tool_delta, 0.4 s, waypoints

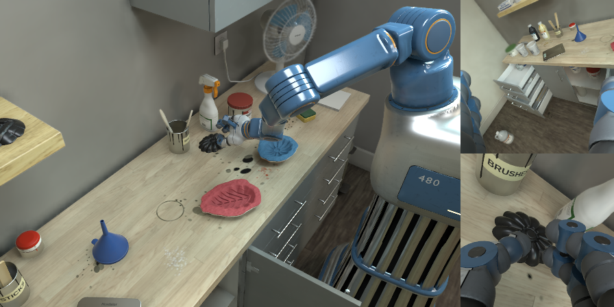R -15 829 1047, -69 50 53, 31 -46 83, 11, tips 0 -18 115, 15 17 117, -15 16 118. L 521 420 440, -97 23 -7, 4 42 91, 115, tips 0 72 116, 15 -71 117, -15 -71 117. Camera 912, 1 66 75, 100 -1 0

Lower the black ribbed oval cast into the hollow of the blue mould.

R500500505500500500491t500506498i500495498m500495498 L500500500
